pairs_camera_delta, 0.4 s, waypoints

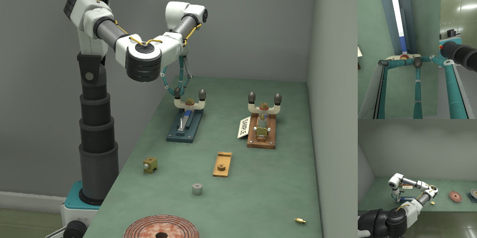R -3 -100 1988, 0 91 41, -69 -29 66, 19, tips 0 -16 198, 17 5 199, -11 9 198. Base. Camera 795, -1 -92 -40

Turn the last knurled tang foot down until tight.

position x=+0 y=+0 z=+0 rotation rx=+0.0 ry=-1.2 rz=-0.5 grip=-15 thumb thumb_x=+1 thumb_y=+14 thumb_z=-4 index index_x=-29 index_y=-3 index_z=-10 middle middle_x=+11 middle_y=-18 middle_z=-7 | base forward=+0 left=+0 turn_left=+0.0
